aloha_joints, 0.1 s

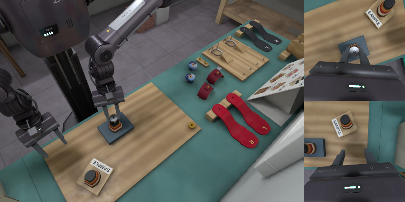R joints 134 55 -147 131 -50 -13 -30, 436 -235 142, 36 3 -93, 9 -100 0, 60. L joints 103 19 -113 113 -60 -15 -23, 446 -3 120, 33 -15 -93, -42 -91 0, 30. Torso joints 784. Base. Camera 852 -157 796, -44 39 -81, 64 77 2
[1.800, 0.334, -1.966, 1.980, -1.055, -0.268, -0.398, 0.27, 2.331, 0.955, -2.562, 2.295, -0.878, -0.222, -0.520, 0.54, 0.784, 0.000, 0.000, 0.000]

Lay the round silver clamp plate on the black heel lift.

[1.788, 0.333, -1.974, 1.974, -1.046, -0.281, -0.406, 0.20, 2.331, 0.954, -2.561, 2.295, -0.878, -0.222, -0.519, 0.54, 0.784, 0.000, 0.000, 0.000]
